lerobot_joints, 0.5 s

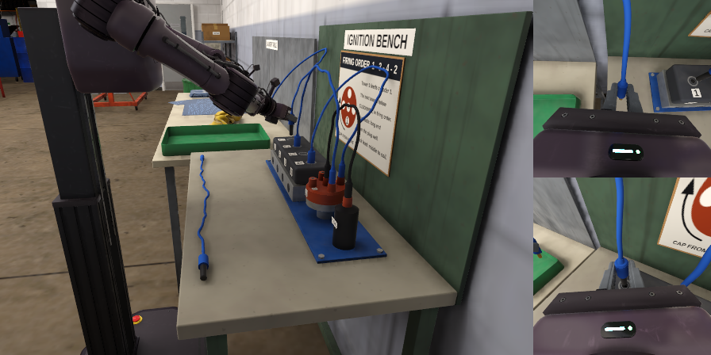R joints 55 -4 -93 70 8 -44 -111, 563 265 196, 75 50 -44, 56 -83 0, 22. L joints 92 97 -119 102 -18 -1 -94, 513 493 198, 71 -9 -69, -10 -99 3, 15. Torso joints 885. Base. Camera 251 -1031 487, 16 92 -37, 99 -17 0
{"right_j1.pos": 55.0, "right_j2.pos": -4.2, "right_j3.pos": -93.3, "right_j4.pos": 70.1, "right_j5.pos": 7.8, "right_j6.pos": -44.1, "right_j7.pos": -111.1, "right_grip.pos": 20, "left_j1.pos": 92.1, "left_j2.pos": 96.9, "left_j3.pos": -118.9, "left_j4.pos": 101.6, "left_j5.pos": -17.6, "left_j6.pos": -1.0, "left_j7.pos": -94.2, "left_grip.pos": 14, "t1.pos": 884.6, "forward.pos": 0.0, "left.pos": 0.0, "turn_left.pos": 0.0}

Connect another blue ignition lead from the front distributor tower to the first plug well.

{"right_j1.pos": 54.4, "right_j2.pos": -4.9, "right_j3.pos": -95.2, "right_j4.pos": 67.9, "right_j5.pos": 10.0, "right_j6.pos": -42.4, "right_j7.pos": -110.9, "right_grip.pos": 0, "left_j1.pos": 92.1, "left_j2.pos": 96.9, "left_j3.pos": -118.9, "left_j4.pos": 101.6, "left_j5.pos": -17.6, "left_j6.pos": -1.0, "left_j7.pos": -94.2, "left_grip.pos": 0, "t1.pos": 884.7, "forward.pos": 0.0, "left.pos": 0.0, "turn_left.pos": 0.0}
